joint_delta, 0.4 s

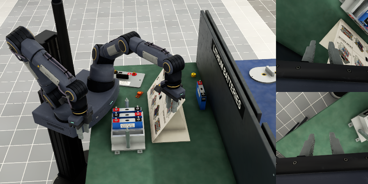R joints 23 -7 7 118 -21 64 -10, 305 -341 1095, 0 0 -100, -4 100 0, 33. L joints -37 66 -22 28 2 96 91, 589 -65 1134, 0 -1 -100, -90 43 0, 28. Torso joints 584. Base. Camera 1019 -1124 2071, -39 70 -60, 88 47 -3

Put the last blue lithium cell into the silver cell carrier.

L548375484619535471604499 B500500500
